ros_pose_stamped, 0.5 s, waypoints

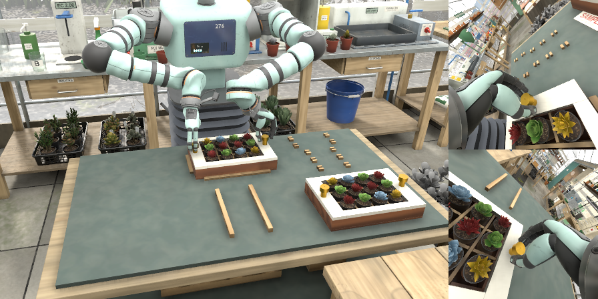R 432 -117 86, 0 0 -100, 97 -25 0, 31, tips 12 17 104, 18 61 105, 3 61 105. L 431 116 86, 0 0 -100, 36 -93 0, 31, tips 13 -18 105, 18 -61 106, 3 -61 105. Base. Camera 1549 -258 699, -85 18 -49, 21 98 0
right_pose: {position: {x: 0.4316, y: -0.1175, z: 0.0860}, orientation: {x: -0.792, y: -0.611, z: 0.000, w: 0.001}}
right_gripper: {position: 0.0309}
right_thumb: {thumb_x: 0.0121, thumb_y: 0.0173, thumb_z: 0.1044}
right_index: {index_x: 0.0177, index_y: 0.0609, index_z: 0.1052}
right_middle: {middle_x: 0.0033, middle_y: 0.0608, middle_z: 0.1054}
left_pose: {position: {x: 0.4307, y: 0.1158, z: 0.0861}, orientation: {x: -0.983, y: -0.183, z: -0.001, w: 0.001}}
left_gripper: {position: 0.0309}
left_thumb: {thumb_x: 0.0128, thumb_y: -0.0175, thumb_z: 0.1045}
left_index: {index_x: 0.0179, index_y: -0.0612, index_z: 0.1057}
left_middle: {middle_x: 0.0030, middle_y: -0.0608, middle_z: 0.1051}
base: {forward: 0.0000, left: 0.0000, turn_left: 0.000}

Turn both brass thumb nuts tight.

right_pose: {position: {x: 0.4297, y: -0.1171, z: 0.0860}, orientation: {x: -0.438, y: -0.899, z: 0.001, w: 0.003}}
right_gripper: {position: 0.0314}
right_thumb: {thumb_x: 0.0123, thumb_y: 0.0173, thumb_z: 0.1045}
right_index: {index_x: 0.0177, index_y: 0.0610, index_z: 0.1052}
right_middle: {middle_x: 0.0034, middle_y: 0.0610, middle_z: 0.1054}
left_pose: {position: {x: 0.4283, y: 0.1142, z: 0.0861}, orientation: {x: -0.799, y: -0.602, z: -0.003, w: 0.003}}
left_gripper: {position: 0.0314}
left_thumb: {thumb_x: 0.0125, thumb_y: -0.0169, thumb_z: 0.1045}
left_index: {index_x: 0.0178, index_y: -0.0614, index_z: 0.1057}
left_middle: {middle_x: 0.0031, middle_y: -0.0609, middle_z: 0.1050}
base: {forward: 0.0001, left: 0.0000, turn_left: 0.000}
